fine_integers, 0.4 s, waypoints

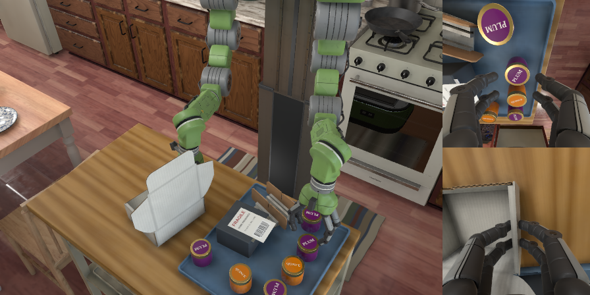R 481 -49 58, 11 -5 -99, -97 20 -12, 4, tips 18 -10 146, 18 10 146, -18 11 147, -18 -9 146. L 441 358 111, 18 0 -98, 0 100 0, 62, tips 18 40 147, 18 -39 147, -18 -39 147, -18 39 147. Base. Camera 1086 593 1004, -58 -47 -67, -60 80 -4
48074,-4879,5847,-19431,23887,-1644,386,1844,-1029,14630,1842,956,14618,-1842,1070,14650,-1842,-930,14605,44114,35768,11056,42,29621,21,6238,1842,3963,14698,1842,-3875,14685,-1842,-3875,14685,-1842,3880,14684,0,0,0

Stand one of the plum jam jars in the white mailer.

49584,-1073,5860,-13631,27975,-1535,0,1843,712,13788,1842,-1344,13407,-1842,-1431,13336,-1842,1370,13381,44129,35786,11043,43,29617,22,6294,1842,3946,14698,1842,-3909,14688,-1842,-3909,14688,-1842,3914,14687,10,0,0
